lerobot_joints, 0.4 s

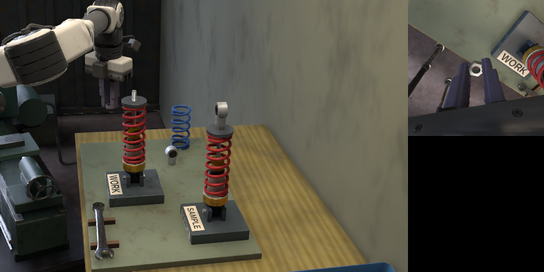R joints 44 111 -81 121 -68 87 22, 612 141 205, 1 0 -100, 84 -55 1, 16. Torso joints 671. Base. Camera 709 -1298 798, 9 90 -43, 100 -8 5
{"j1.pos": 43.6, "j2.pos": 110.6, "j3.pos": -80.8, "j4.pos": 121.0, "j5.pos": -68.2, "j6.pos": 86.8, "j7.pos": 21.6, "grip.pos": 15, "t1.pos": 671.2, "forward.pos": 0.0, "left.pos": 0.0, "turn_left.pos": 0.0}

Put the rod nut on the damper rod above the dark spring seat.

{"j1.pos": 49.9, "j2.pos": 110.9, "j3.pos": -71.5, "j4.pos": 112.3, "j5.pos": -63.8, "j6.pos": 98.6, "j7.pos": -2.4, "grip.pos": 8, "t1.pos": 671.4, "forward.pos": 0.0, "left.pos": 0.1, "turn_left.pos": 0.0}
